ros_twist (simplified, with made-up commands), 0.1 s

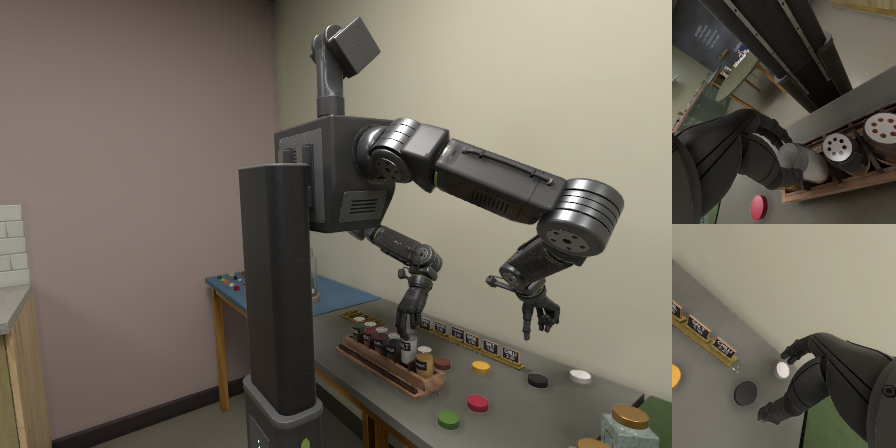R 463 -270 959, 0 0 -100, 100 0 0, 68, tips 13 -1 105, 20 80 106, 6 80 105, -8 34 55, -17 32 51. L 237 -57 946, 1 -3 -100, 96 28 0, 31, tips 13 -15 105, 20 -58 105, 5 -58 105, -8 -34 51, -15 -28 52. Base. Camera -426 -726 1341, 55 83 -11, 83 -56 -3

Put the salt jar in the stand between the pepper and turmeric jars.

right_twist: {linear: {x: 0.000, y: 0.000, z: 0.000}, angular: {x: 0.00, y: 0.00, z: 0.00}}
right_gripper: {position: 0.069}
right_thumb: {thumb_x: 0.000, thumb_y: 0.000, thumb_z: 0.000}
right_index: {index_x: 0.000, index_y: 0.000, index_z: 0.000}
right_middle: {middle_x: 0.000, middle_y: 0.000, middle_z: 0.000}
right_ring: {ring_x: 0.000, ring_y: 0.000, ring_z: 0.000}
right_little: {little_x: 0.000, little_y: 0.000, little_z: 0.000}
left_twist: {linear: {x: 0.001, y: 0.000, z: -0.023}, angular: {x: 0.00, y: 0.00, z: 0.00}}
left_gripper: {position: 0.016}
left_thumb: {thumb_x: 0.000, thumb_y: 0.000, thumb_z: 0.000}
left_index: {index_x: 0.000, index_y: 0.000, index_z: 0.000}
left_middle: {middle_x: 0.000, middle_y: 0.000, middle_z: 0.000}
left_ring: {ring_x: 0.000, ring_y: 0.000, ring_z: 0.000}
left_little: {little_x: 0.000, little_y: 0.000, little_z: 0.000}
cmd_vel: {linear: {x: 0.000, y: 0.000}, angular: {z: 0.00}}
